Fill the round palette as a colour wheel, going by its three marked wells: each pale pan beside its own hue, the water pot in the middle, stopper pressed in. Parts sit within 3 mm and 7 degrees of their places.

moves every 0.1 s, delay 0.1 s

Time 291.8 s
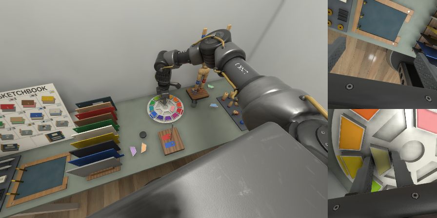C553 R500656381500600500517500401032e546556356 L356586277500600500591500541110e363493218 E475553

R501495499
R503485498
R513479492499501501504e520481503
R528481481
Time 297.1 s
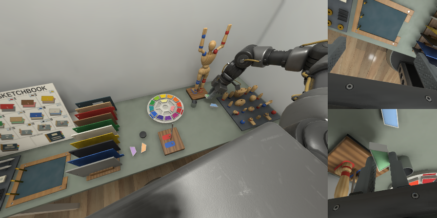C553 R569643378470595504489500401022e622551330 L356585277500600500591500541110e363493218 E475553

R456501447499468501500
R449502457499466500500
R441502474499466500500
R436502488500466500500
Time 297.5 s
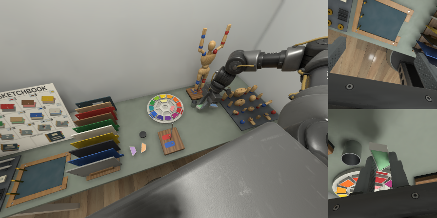C553 R552644359471595491531500405022e619549333 L356585277500600500591500541110e363493218 E475553

R434502501500467500500
R435503508500468500500e425496539
R435502513500469500500e419493534
R434502515500469500500
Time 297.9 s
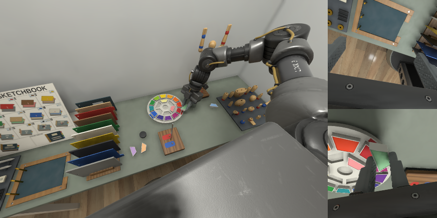C553 R528645360478595479568500426022e595548348 L356585277500600500591500541110e363493218 E475553

R434502516500470500500
R436503517500473500500
R442504520500479501500
R451506522501487501500
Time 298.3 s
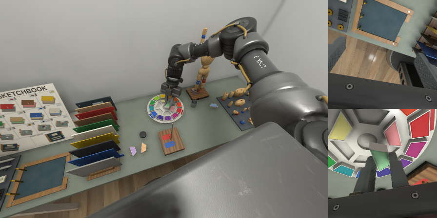C553 R503646366487595471590499457022e562547356 L357586277500600500591500541110e363493218 E475553

R466510519501494500500
R479513513501498500500
R492511507
hold
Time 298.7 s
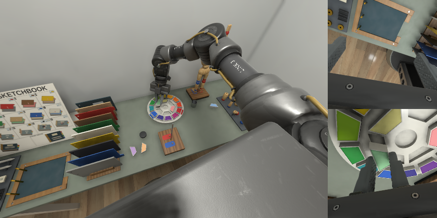C553 R491650372490595471594500465022e540551355 L357586277500600500591500541110e363493218 E475553

hold
hold
hold
R500504500
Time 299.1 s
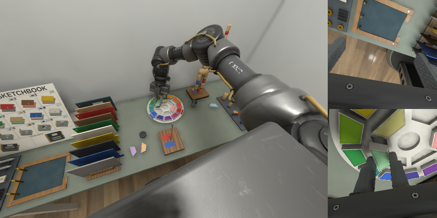C553 R490651373489595471594500465022e539552355 L356586277500600500591500541110e363493218 E475553

R501509500
R501513499
R501512500
R500508500
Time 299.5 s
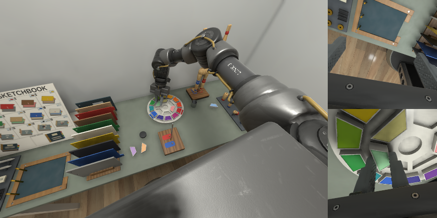C553 R491654373489595471594500465022e539554355 L356586277500600500591500541110e363493218 E475553

hold
hold
R500500500500500500510
R500500500500500500508
hold
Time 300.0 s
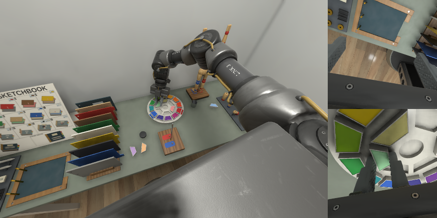C553 R491655373489595471594500465023e538556355 L356586277500600500591500541110e363493218 E475553

hold
R500498499
R499491498501499500500
R498483493502496499521
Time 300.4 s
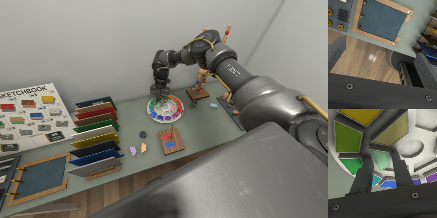C553 R491655373489595471594500465030e538556355 L357586277500600500591500541110e363493218 E475553

R493481480505489499500
R487484465507482498500e495474500
R482489452510476498500
R480491447512473498500
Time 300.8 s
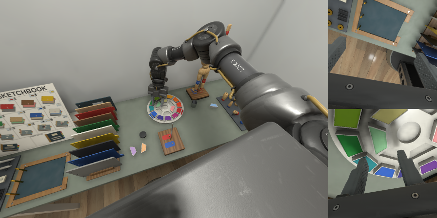C553 R488649366494597475597500477051e539549355 L356586277500600500591500541110e363493218 E475553

R479494446512472500500
R478495447512472501500
R478497446512472502500
R477498445512472503500
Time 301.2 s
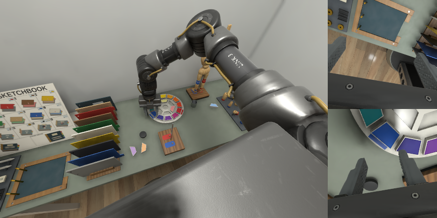C553 R480647346501600490599500513051e530542353 L357586277500600500591500541110e363493218 E475553

R476501444511472504500e458494483
R476503444511472505500e454497479
R475505445510472506500e453501476
R475506445510472507500e454505474
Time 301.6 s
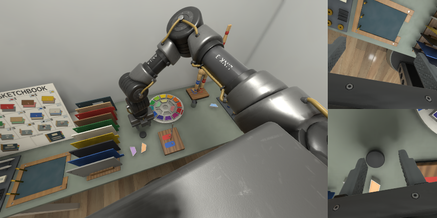C553 R472647328498600504590500544051e514539346 L356586277500600500591500541110e363493218 E475553

R477507449508474508500e458508473
R480508454507477507500e467515478
R485509466505483506500e480525487
R490509478503489504500
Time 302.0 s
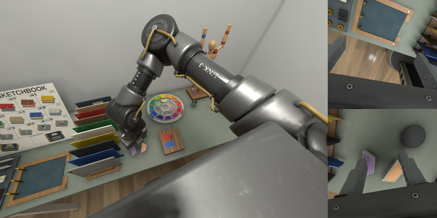C553 R462649306484598514566500575051e498542337 L357585277500600500591500541110e363493218 E475553

R495508490
R498504496
hold
hold
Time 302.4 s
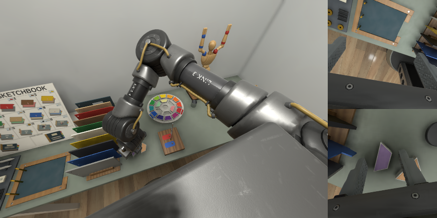C553 R459652300479597515559500581051e495548334 L356585277500600500591500541110e363493218 E475553

hold
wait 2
R501500501
hold
hold
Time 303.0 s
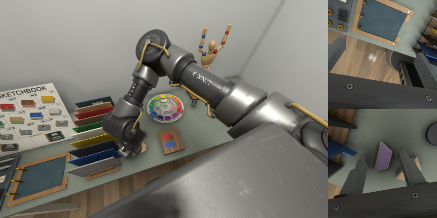C553 R459652300479597515559500581051e495548334 L357585277500600500591500541110e363493218 E475553

hold
R500507500e503513503
R501514500500499500500e507525505
R501515499e507527505
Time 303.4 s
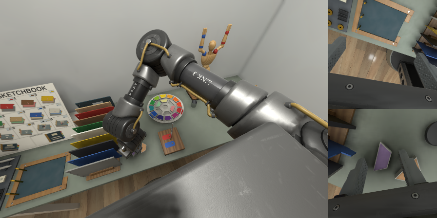C553 R460652300479597515559500581051e495549335 L356585277500600500591500541110e363493218 E475553

R501510500500500500468e503515501
hold
R500501500
hold
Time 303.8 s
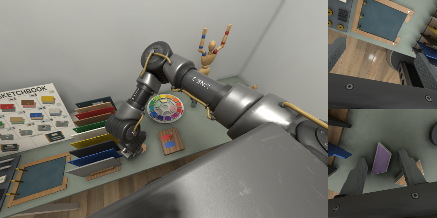C553 R460657300479597515558500581051e497557336 L356586277500600500591500541110e363493218 E475553

hold
hold
R500499500
R501491502500499501495
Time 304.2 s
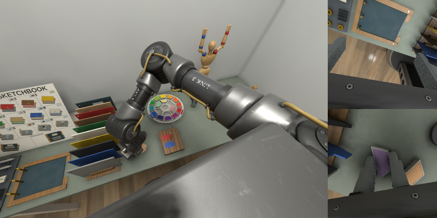C553 R460657300479597515558500581022e497557336 L357586277500600500591500541110e363493218 E475553

R504481505500498501500
R513476518500493500500
R523478531500488500500
R532483544500483500500
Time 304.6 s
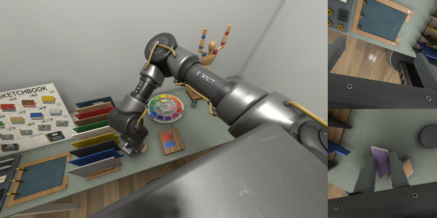C553 R463650304478597514554500584022e500552339 L357586277500600500591500541110e363493218 E475553

R536487549500481500500
R538491551500480500500e581488531
R539493552500480500500
R538496552500480500500
